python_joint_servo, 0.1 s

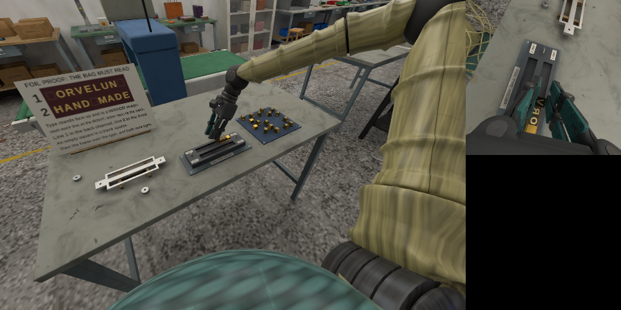R joints 134 42 37 109 -32 -50 -74, 683 -155 90, -10 49 -87, 98 20 0, 19. Torso joints 511. Base. Camera 126 -29 541, 65 -25 -72, -36 -93 0
arm.servo_j([2.335, 0.739, 0.640, 1.908, -0.560, -0.871, -1.296])
arm.gripper.move(0.019)
torso.move(0.511)
base.move(0.000, 0.000, 0.000)

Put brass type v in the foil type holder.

arm.servo_j([2.326, 0.741, 0.640, 1.906, -0.563, -0.871, -1.307])
arm.gripper.move(0.000)
